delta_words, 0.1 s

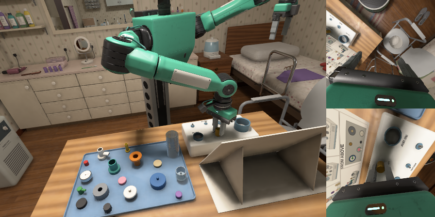R 196 475 555, 0 100 0, -59 0 81, 23. L 507 165 824, 0 100 0, 78 0 62, 110. Base. Camera 579, -4 53 85, 100 8 0

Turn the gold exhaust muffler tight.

R right 0 cw 4 open 10 L right 0 tipaway 0 B500500500
